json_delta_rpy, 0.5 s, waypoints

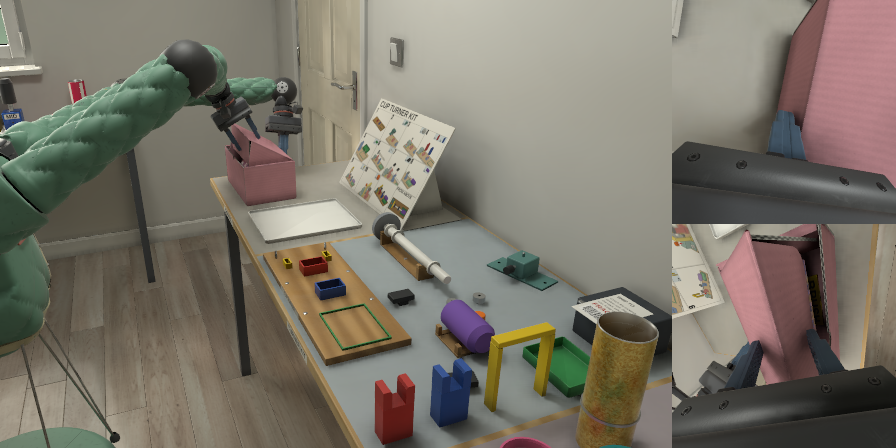R 745 383 168, 44 1 -90, -90 -2 -44, 57. L 867 430 96, -17 -40 -90, -98 -2 19, 0. Base. Camera 398 -1324 643, 32 86 -40, 94 -35 -2

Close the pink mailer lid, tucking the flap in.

{"right": {"position": {"x": -3.9, "y": 0.0, "z": -15.6}, "rotation": {"roll": 0.0, "pitch": -2.0, "yaw": 0.0}, "grip": 0.57}, "left": {"position": {"x": -0.2, "y": -0.1, "z": 0.0}, "rotation": {"roll": 0.0, "pitch": 0.1, "yaw": 0.0}}, "base": {"forward": 0.0, "left": 0.1, "turn_left": 0.0}}
